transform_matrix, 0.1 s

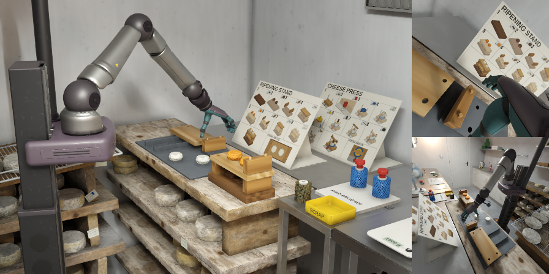R 570 408 100, 3 1 -100, 93 37 3, 96, tips 16 -20 119, 21 113 120, 4 114 121, -12 114 117, -28 111 97. Base. Camera 156 -1744 768, 16 94 -30, 99 -17 0
matrix: -0.369 0.929 0.029 0.570 0.929 0.369 0.013 0.408 0.001 0.031 -1.000 0.100; gripper: 0.096; thumb: 0.016 -0.020 0.119; index: 0.021 0.113 0.120; middle: 0.004 0.114 0.121; ring: -0.012 0.114 0.117; little: -0.028 0.111 0.097
base: 0.000 0.000 0.000

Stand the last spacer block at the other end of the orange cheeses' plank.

matrix: -0.370 0.929 0.031 0.566 0.929 0.369 0.014 0.434 0.002 0.034 -0.999 0.090; thumb: 0.015 -0.020 0.119; index: 0.021 0.114 0.120; middle: 0.004 0.115 0.121; ring: -0.013 0.114 0.117; little: -0.028 0.112 0.096
